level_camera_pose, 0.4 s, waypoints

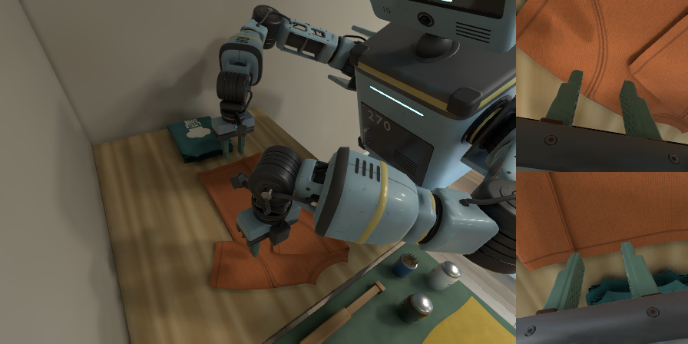R -40 460 578, 1 100 1, -85 1 -52, 40. L 49 456 265, 1 100 1, 85 -1 53, 40. Base. Camera 536, 5 68 73, 100 -8 0
R490615394501600501415501448040 L512614316501600501585499553040 B500500500

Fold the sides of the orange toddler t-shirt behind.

R485621392500600501415501448040 L504620313500600501585499553040 B501500500
